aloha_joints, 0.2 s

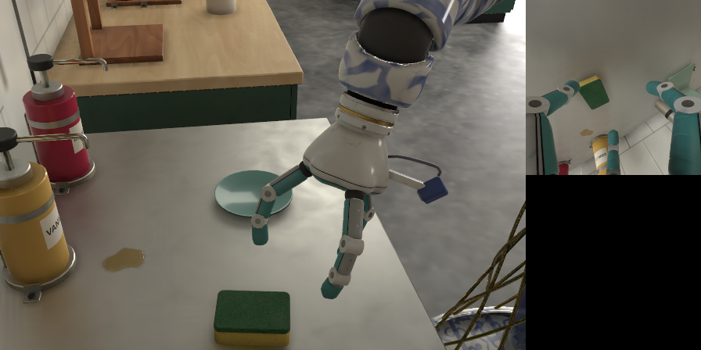R joints -65 11 21 22 29 -33 27, 654 339 152, 34 23 -91, 77 49 41, 105, tips 0 -62 146, 52 30 146, -52 30 146. Torso joints 810. Camera 772 759 552, -12 -82 -56, -99 14 0
[-1.136, 0.185, 0.358, 0.384, 0.500, -0.574, 0.474, 0.74, 0.000, -0.062, 0.146, 0.052, 0.030, 0.146, -0.052, 0.030, 0.146, 0.810]

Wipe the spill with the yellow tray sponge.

[-1.341, 0.205, 0.406, 0.310, 0.352, -0.568, 0.258, 0.76, 0.000, -0.062, 0.146, 0.053, 0.031, 0.146, -0.054, 0.031, 0.146, 0.810]
